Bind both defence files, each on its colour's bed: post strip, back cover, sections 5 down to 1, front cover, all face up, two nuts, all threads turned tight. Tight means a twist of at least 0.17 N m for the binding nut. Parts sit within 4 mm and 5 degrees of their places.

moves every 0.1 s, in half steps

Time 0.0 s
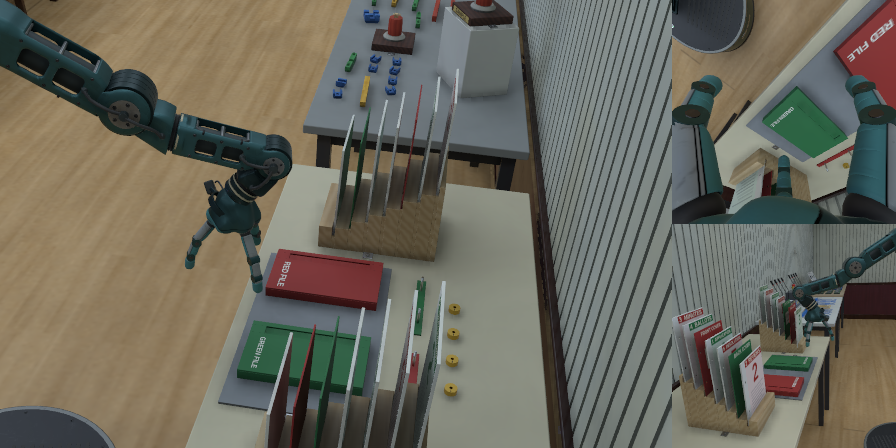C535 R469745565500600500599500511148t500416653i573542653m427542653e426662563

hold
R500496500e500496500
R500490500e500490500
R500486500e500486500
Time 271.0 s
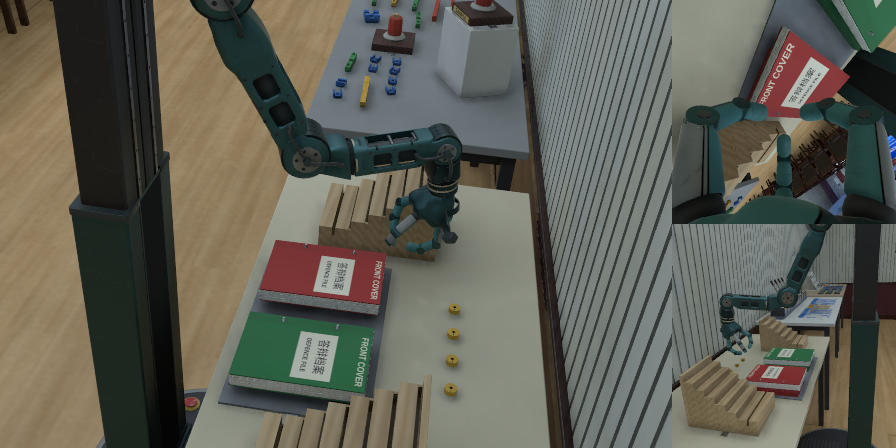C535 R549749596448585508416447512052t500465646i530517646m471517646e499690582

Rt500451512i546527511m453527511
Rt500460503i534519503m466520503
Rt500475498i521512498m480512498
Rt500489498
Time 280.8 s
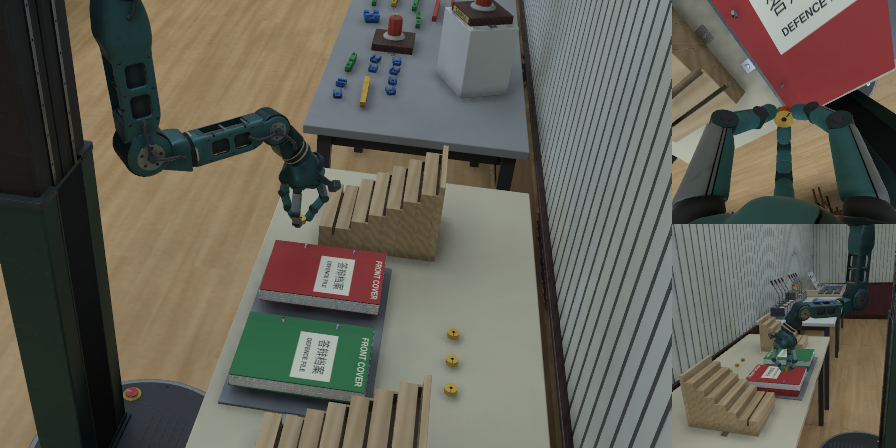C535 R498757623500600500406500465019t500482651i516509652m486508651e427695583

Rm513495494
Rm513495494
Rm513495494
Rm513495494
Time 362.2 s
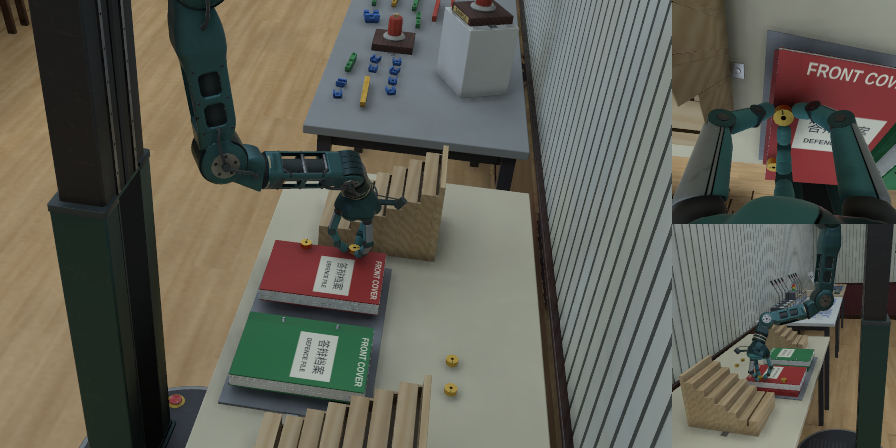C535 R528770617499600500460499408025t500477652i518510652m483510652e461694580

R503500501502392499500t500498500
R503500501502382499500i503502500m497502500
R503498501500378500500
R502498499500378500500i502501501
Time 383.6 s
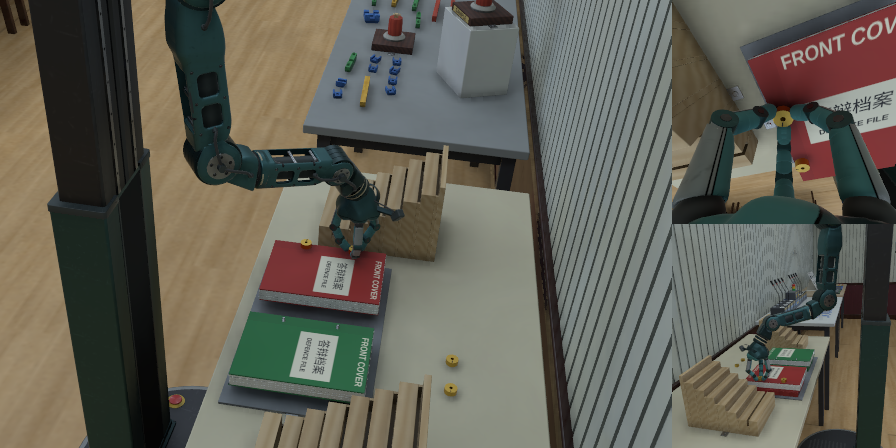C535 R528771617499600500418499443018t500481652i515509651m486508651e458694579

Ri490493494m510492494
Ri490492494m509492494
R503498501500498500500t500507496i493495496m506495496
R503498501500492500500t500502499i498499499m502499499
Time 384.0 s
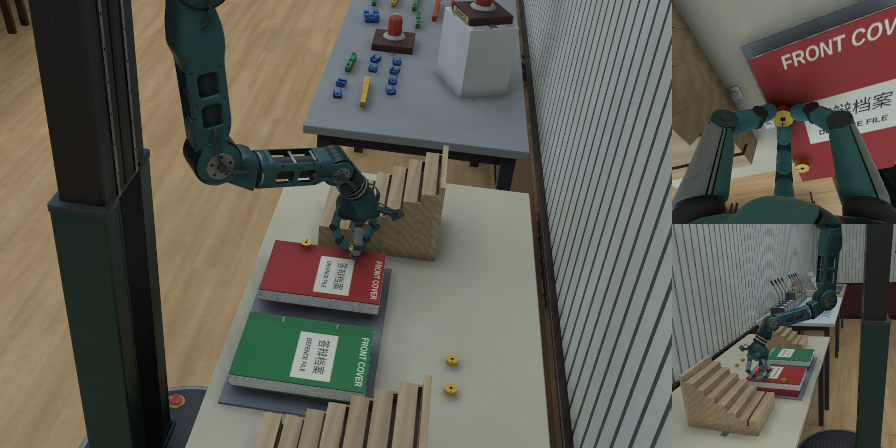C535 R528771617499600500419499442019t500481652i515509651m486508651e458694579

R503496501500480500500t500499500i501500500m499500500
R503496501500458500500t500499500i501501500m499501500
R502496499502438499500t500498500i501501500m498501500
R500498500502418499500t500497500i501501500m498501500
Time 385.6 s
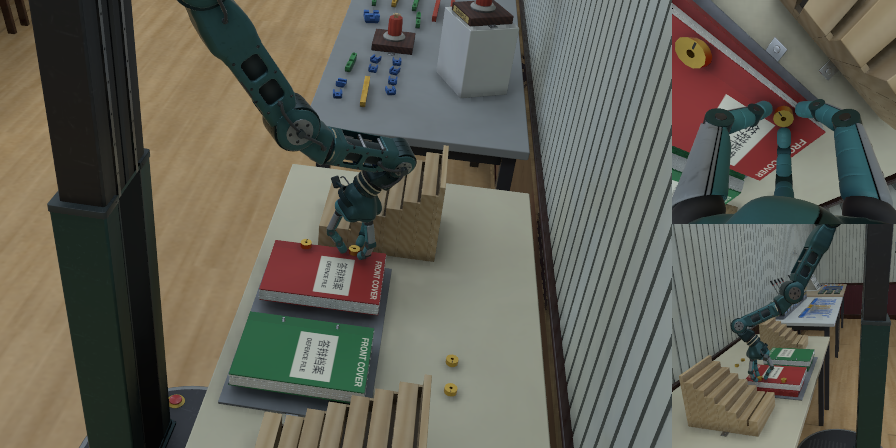C535 R529771618500600501599500515033t500475653i521512652m479512652e493683594

R498504501498402501500
R498502501498440501500
R500500500500478500500
hold
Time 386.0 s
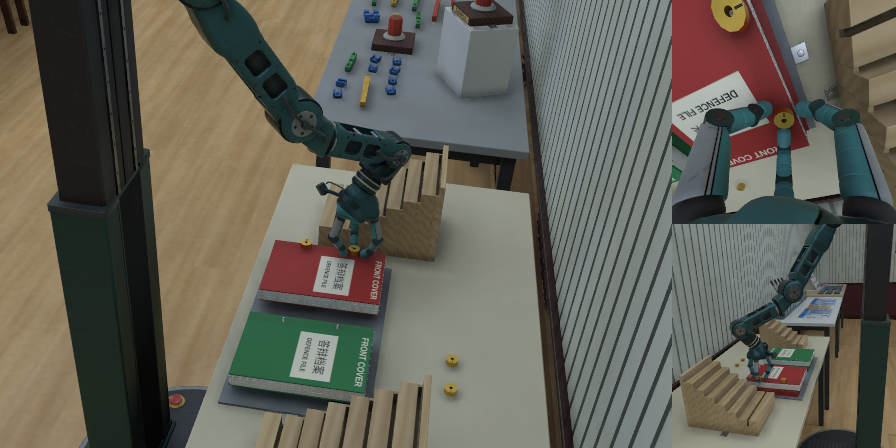C535 R529771618499600500587500550033t500475653i521512652m479512652e494681599

R500500500
Rt500504499i498499500m502499500
Rt500506499i493496500m504498500
Rt500506500i496498500
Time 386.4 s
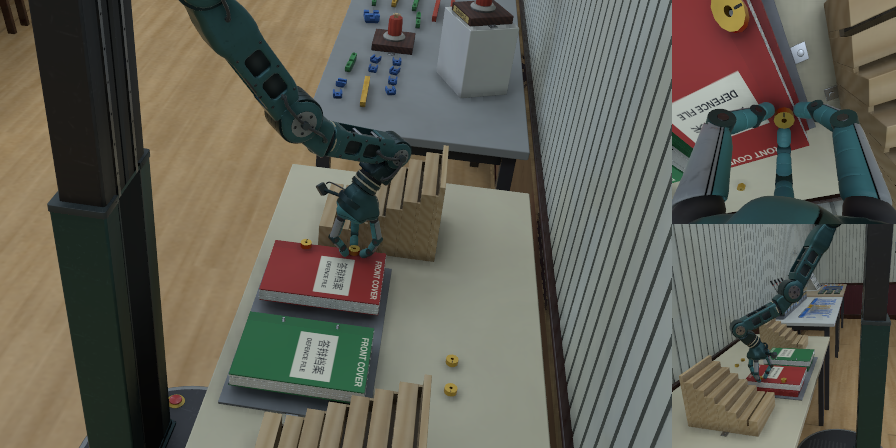C535 R529771618499600500587500550026t500479652i518510652m481511652e494682599

Rt500504500i496498500m504498500
Rt500504500i496498500m504498500
Rt500501500i499500500m501500500
Rt500509496i489494494m512493494
Rt500516491i480489487m520488487
Rt500518490i478488486m522487486
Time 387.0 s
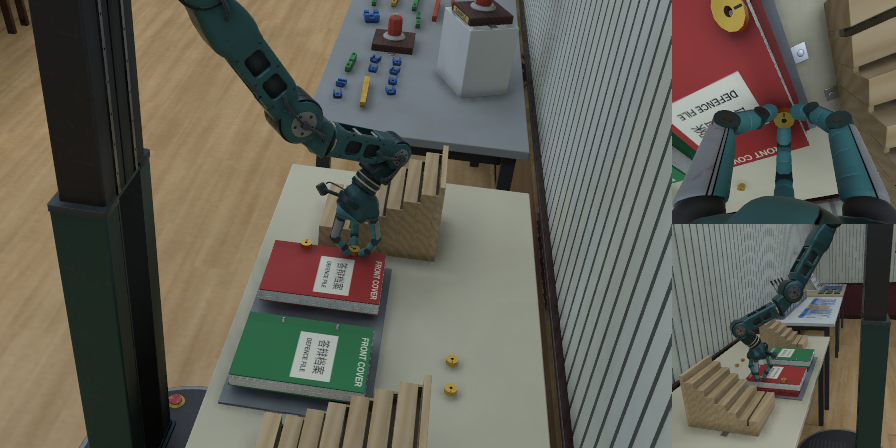C535 R529772618499600500587500550019t500483652i515509652m484510652e494682599

Rt500516491i480488487m521488487
Rt500516492i479488487m521488487
Rt500517491i478487486m522487486
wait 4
R501496502
hold
hold
R501498502500516500500
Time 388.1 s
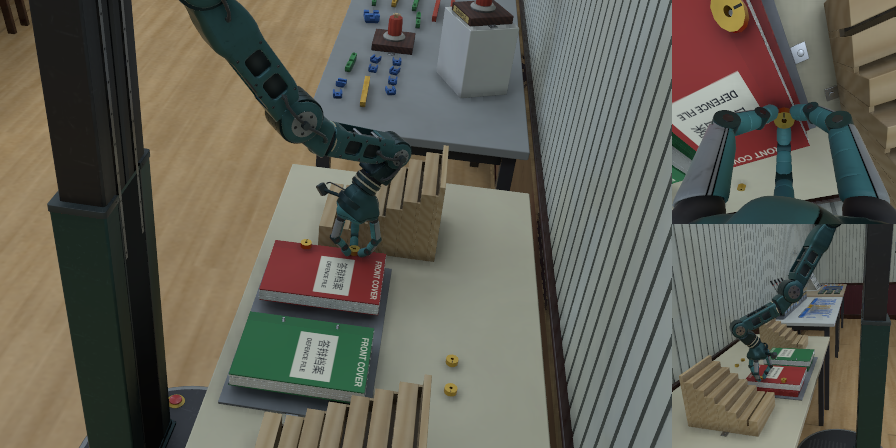C535 R529772618499600500587501549018t500483651i515508651m484509651e494682599

R501498502500534500500
R501496502500542500500t500520489i475486483m525485483
R501498502500544500500t500522487i472484479m528484480
R501498502500544500500t500524485i469482476m530483477
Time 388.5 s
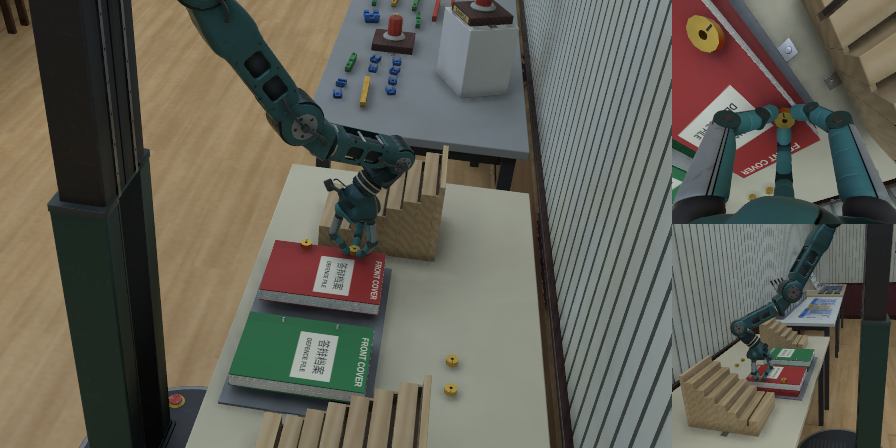C535 R529772617499600500598501521017t500484651i515509651m485509651e494682597

R501496502502544499500
R501496502502544499500t500524486m530483478
R501498502500544500500
R501498502500544500500
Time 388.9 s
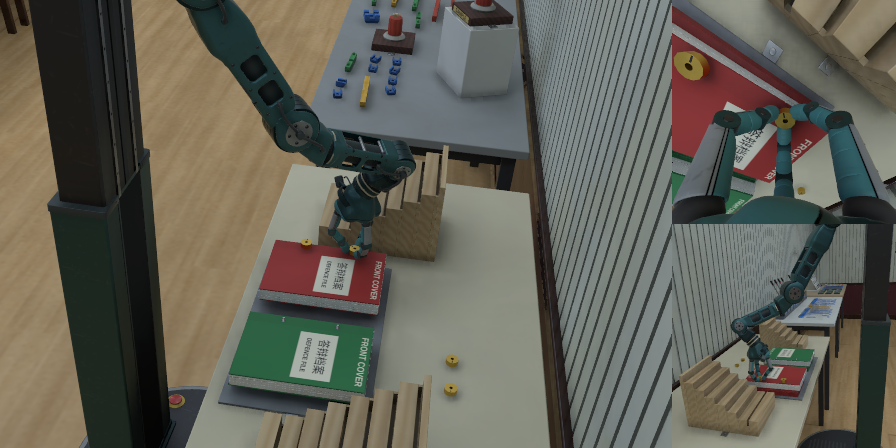C535 R529772618499600500600501491017t500484651i515509651m485509651e493683593

R501496502500544500500
R501496502500544500500
R503498501500544500500
R502498499500544500500
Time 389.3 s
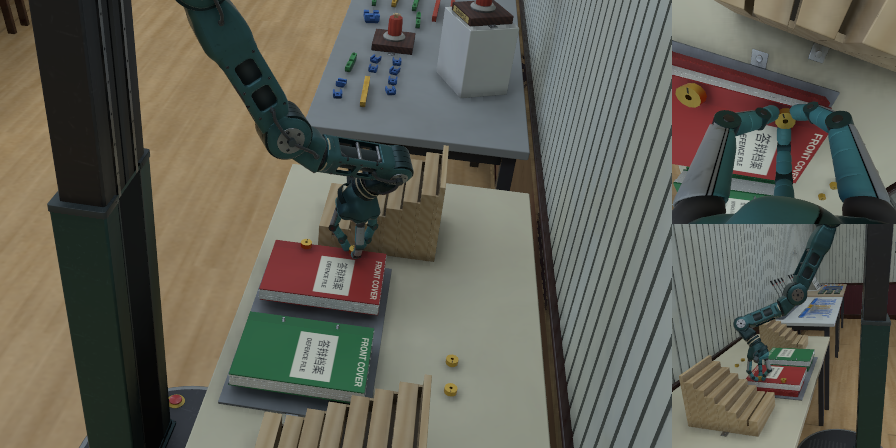C535 R529772618499600500592501460017t500485651i515508651m484509651e490686590

R502496499500544500500
R499498498500542500500
R497500497500542500500t500521488i472484479m531483477
R497500497500544500500t500520488i474485480m531483478
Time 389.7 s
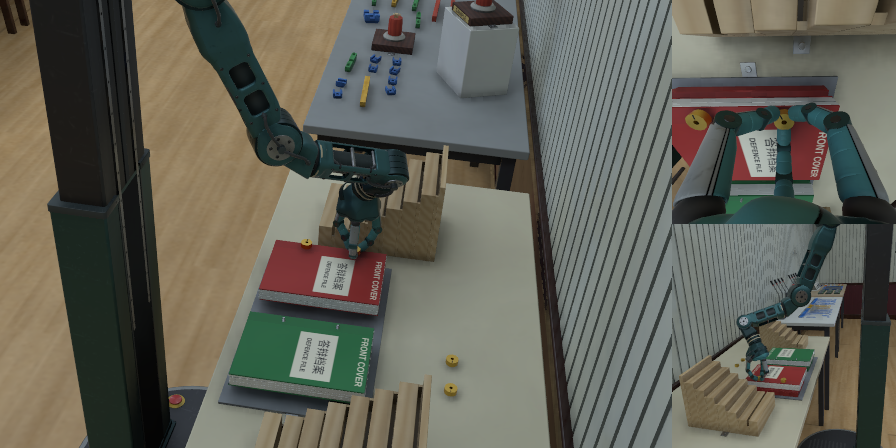C535 R529771618499600500576500435016t500486651i513507651m483510652e485688587

R497498497500544500500
R495498498500544500500
R495500498500544500500t500519489i474486481m530483479
R495500498500544500500
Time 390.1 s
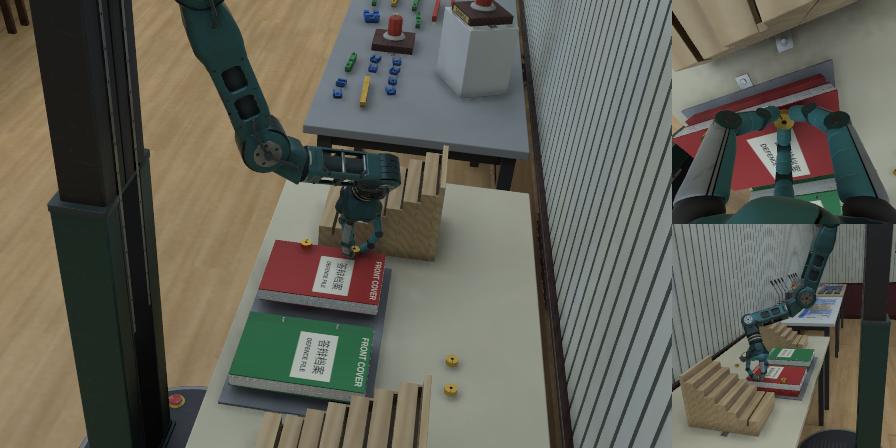C535 R529771618500600500552500415016t500485651i513507651m483510652e480690585

R497498497500544500500
R495498498500544500500i474487481
R495500498500544500500i474487481
R495500498500544500500i474487481m530483478
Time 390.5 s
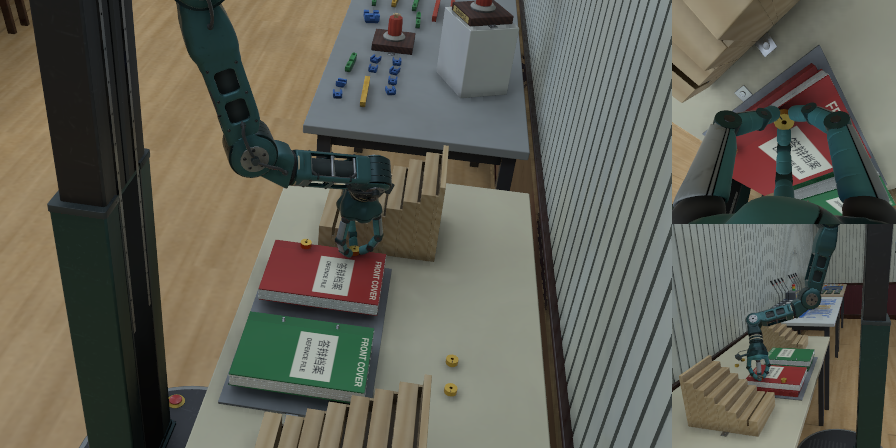C535 R529771618499600500524500403016t500485651i513507651m482510652e475692583

R495500498500542500500i474487481
R493500498500528500500i474487481
Ri474487481m531483478
Ri473487481m531483478
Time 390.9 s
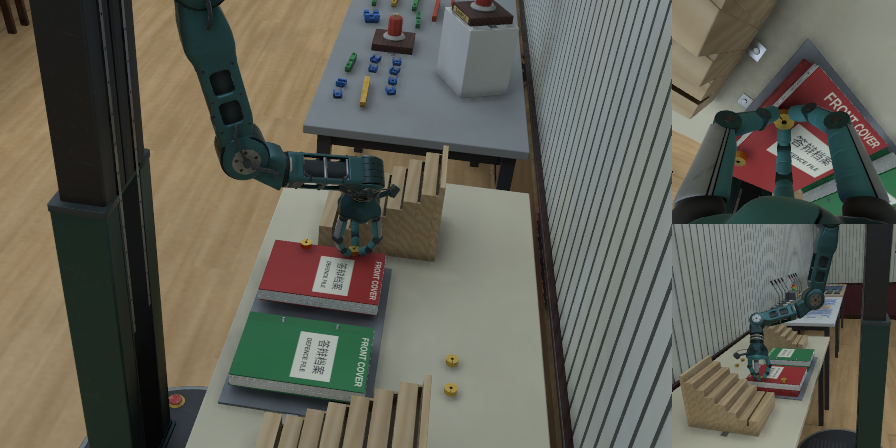C535 R529771618500600500508500400017t500486651i513507651m482510652e471693582

Ri473488481m531483478
Rt500514493i479490487m525487485
Rt500505498i492497496m509495496
Rt500499500i501500500m499500500
Rt500499500
Rt500498500i501500500m499501500
Rt500498499i501500499m499501499
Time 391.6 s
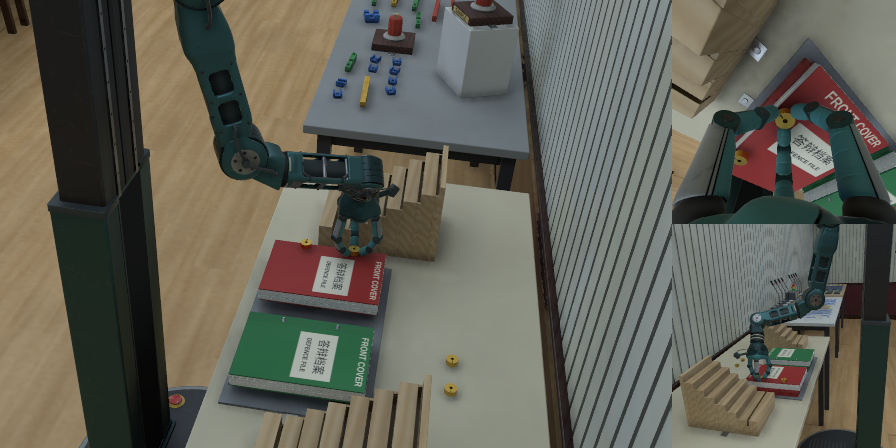C535 R529771618500600501508501400022t500483651i516509652m481511653e471693582

Rt500494500i504503500m495503500
R497502499t500493501i506503500m496502500
Rt500493501i506504500m498501500
Rt500496501i504502500
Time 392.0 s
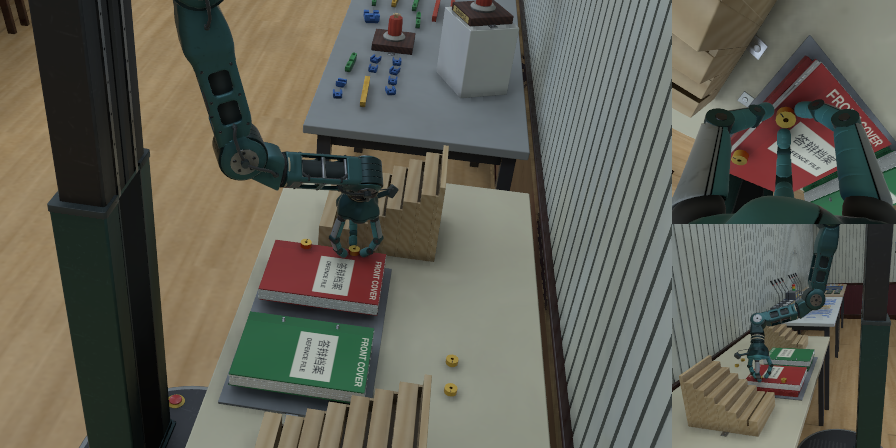C535 R528771618499600500508500400033t500477652i521512652m477513652e470693582

Rt500497501
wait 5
R499500498
hold
hold
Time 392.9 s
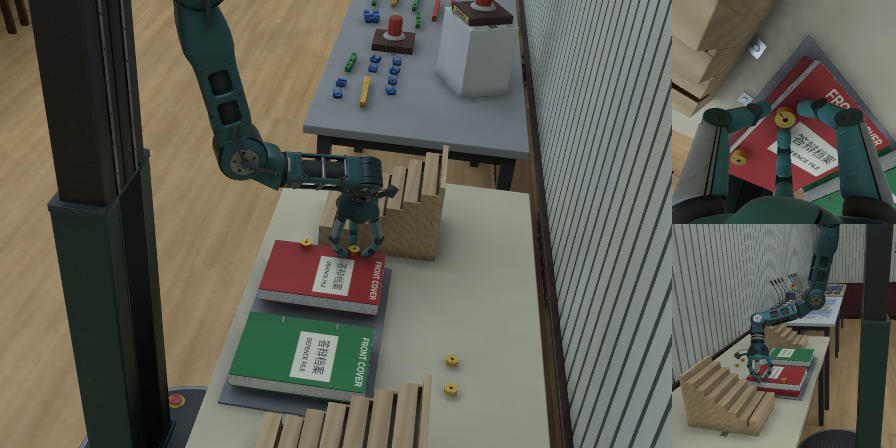C535 R529771618500600500508500400036t500474653i523513652m477513652e470693582

hold
R500476500
R496454501500494500500
R477448502498470501500
R457456506496446500500
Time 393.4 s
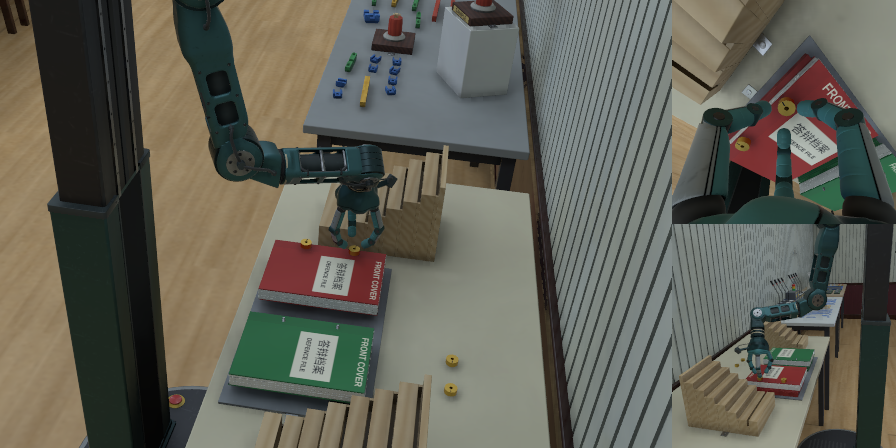C535 R527764618500600500516500401036t500474653i523513652m477513652e468693581

R447474507497430499500
R442492509500422500500
R440506510501420502500
R440514510501420502500
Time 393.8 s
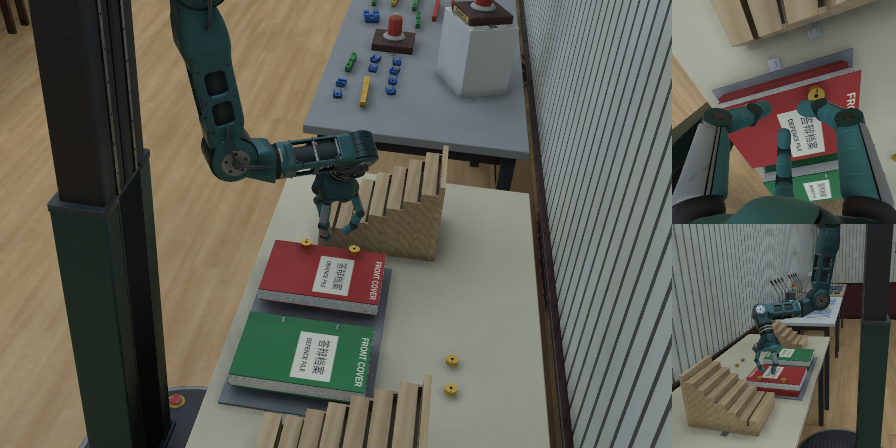C535 R515761620501600499565499424036t500474653i523513652m477513652e465694582

R443520509501424502500
R449520507501432502500
R459516505501446502500
R469512503501460502500
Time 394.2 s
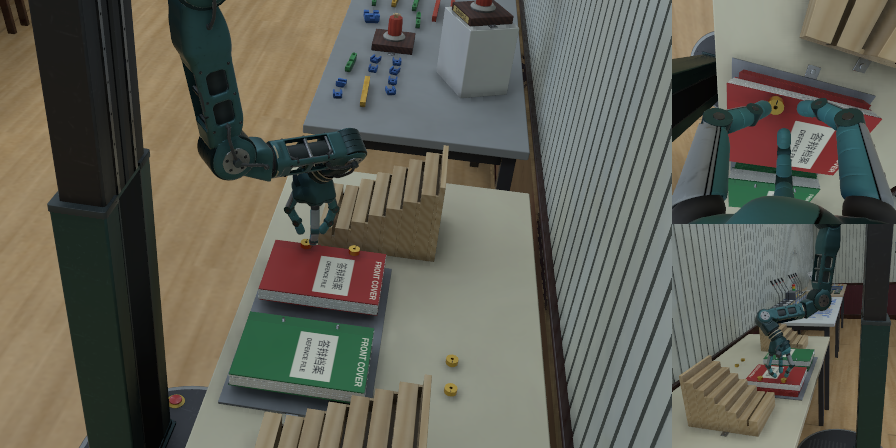C535 R504765621501600500593499464036t500474653i523513652m477513652e464694583

R484506502501478502500
R494502500
hold
hold
R502512499500488500500
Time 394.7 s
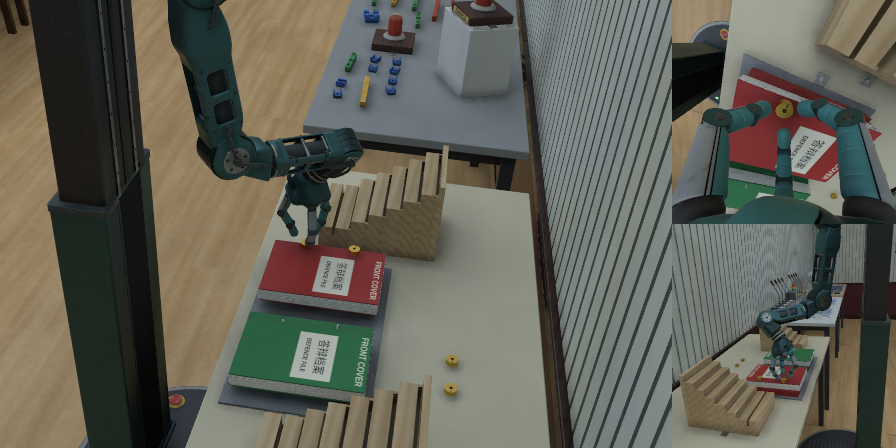C535 R502766621500600500596500473036t500474653i523513652m477513652e464694583

R502522499500476500500
R502524499498470501500
R502520499500470500500
R500514500500480500500
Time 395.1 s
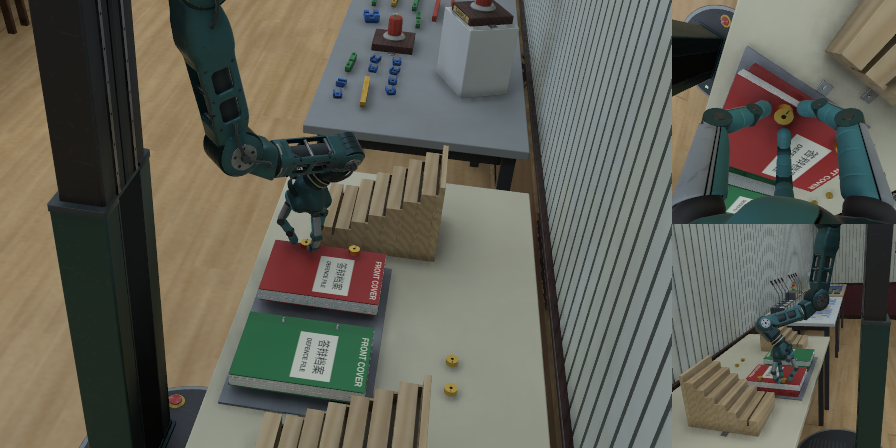C535 R502770621500600500600500493036t500474653i523513652m477513652e467693585

R500508500
hold
hold
hold
Rt500506500i496498500m504497500
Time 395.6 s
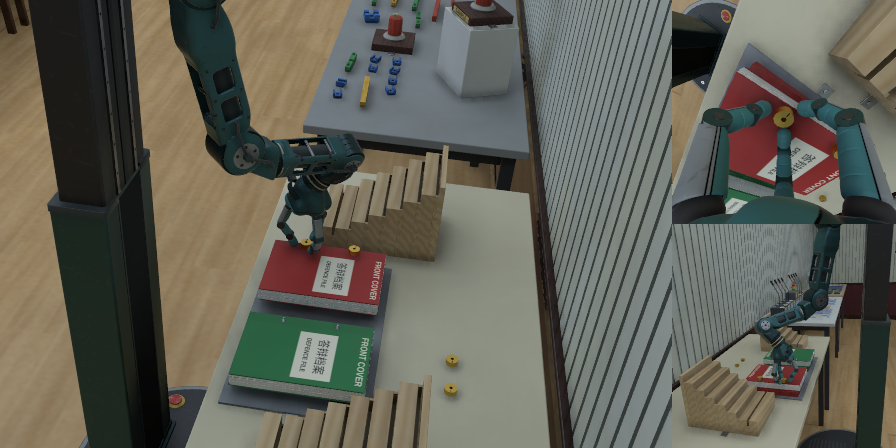C535 R502771621500600500600500496036t500474653i523513652m477513652e468693586

Rt500511500i491495500m509495500
Rt500505500i491495501
Rt500506500i496498500m504498500
Rt500500499i496498500
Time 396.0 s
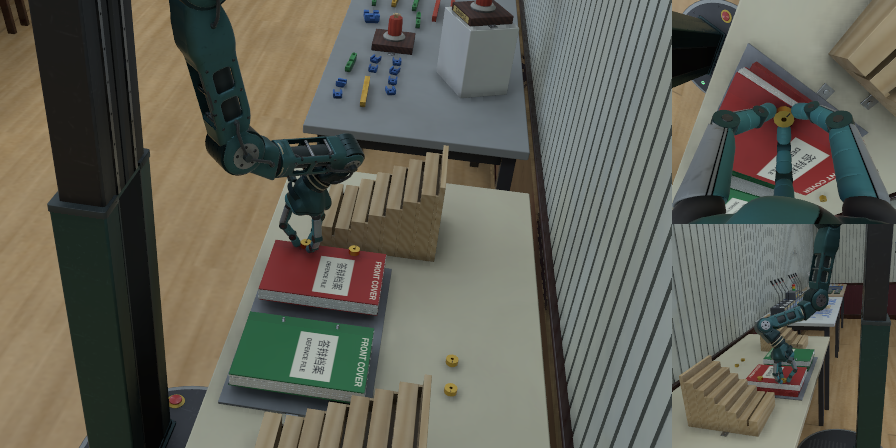C535 R502771621500600500600500496022t500481653i517510653m484509653e468693586

Rt500511495i489494494m512493494
Rt500519490i479488487m522487486
Rt500517492i482489488m520489488
Ri483490489m518489489
Rt500515493m517490490
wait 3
R500498500500516500500
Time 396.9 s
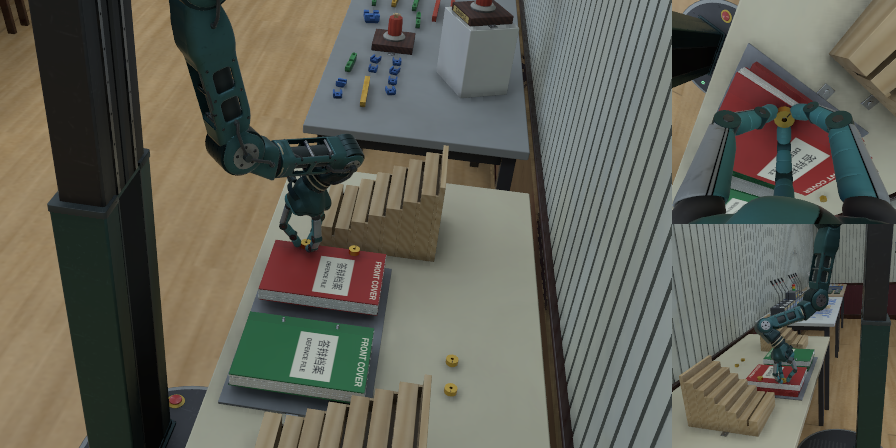C535 R502772621500600500600500496018t500483652i515509652m485508652e468693586

R500498500500534500500
R500498500500542500500
R503498501500542500500t500516492i480488487m519489488
R502500499500542500500t500518491i477487485m522487486
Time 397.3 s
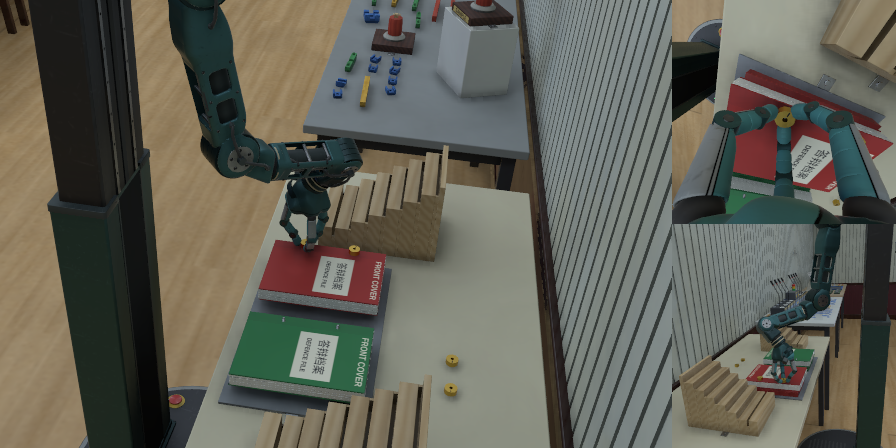C535 R502771621499600500595501470018t500483652i516509652m486508652e465694584

R502500499500542500500t500520489i475485483m524486484
R502498499499542498500
R502498499499542498500
R502498499502542499500
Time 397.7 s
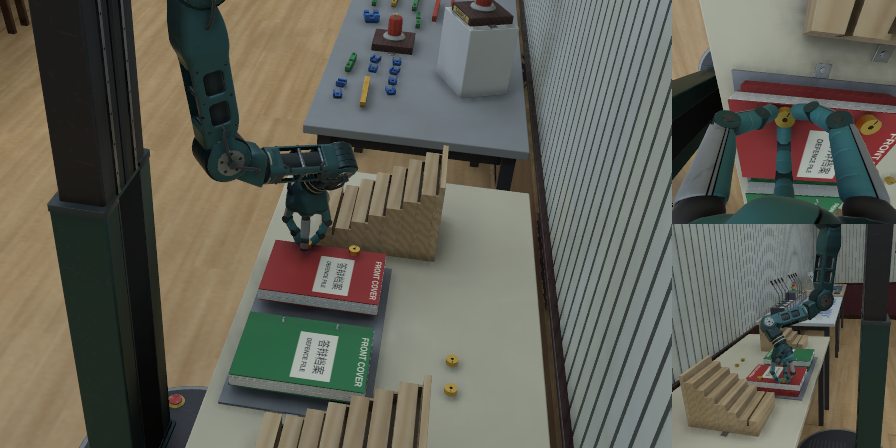C535 R502772621500600499583500444018t500483652i516509652m486508652e462694581

R502498499502542499500
R501500497500542500500
R499500496500542500500t500519490i477487485
R499500496500544500500
